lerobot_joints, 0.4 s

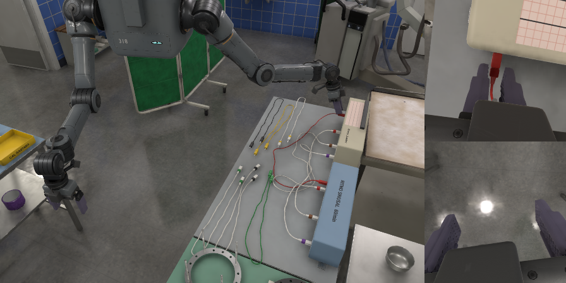R joints 29 -5 -10 67 3 -96 8, 585 -149 101, 0 0 -100, 0 -100 0, 94. L joints -15 32 134 49 -21 -67 -31, -209 830 66, 9 38 -92, 97 -24 0, 18. Torso joints 591. Base. Camera 1197 503 996, -75 -17 -65, -19 98 -3
{"right_j1.pos": 28.5, "right_j2.pos": -4.9, "right_j3.pos": -9.6, "right_j4.pos": 67.2, "right_j5.pos": 3.2, "right_j6.pos": -96.1, "right_j7.pos": 7.6, "right_grip.pos": 100, "left_j1.pos": -14.9, "left_j2.pos": 32.3, "left_j3.pos": 133.7, "left_j4.pos": 49.4, "left_j5.pos": -20.6, "left_j6.pos": -67.4, "left_j7.pos": -31.1, "left_grip.pos": 19, "t1.pos": 591.2, "forward.pos": 0.0, "left.pos": 0.0, "turn_left.pos": 0.0}

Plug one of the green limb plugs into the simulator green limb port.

{"right_j1.pos": 28.5, "right_j2.pos": -4.9, "right_j3.pos": -9.6, "right_j4.pos": 67.2, "right_j5.pos": 3.2, "right_j6.pos": -96.1, "right_j7.pos": 7.6, "right_grip.pos": 100, "left_j1.pos": -4.3, "left_j2.pos": 22.0, "left_j3.pos": 123.3, "left_j4.pos": 73.2, "left_j5.pos": -15.3, "left_j6.pos": -76.6, "left_j7.pos": -20.0, "left_grip.pos": 19, "t1.pos": 591.2, "forward.pos": 0.0, "left.pos": 0.1, "turn_left.pos": 0.0}
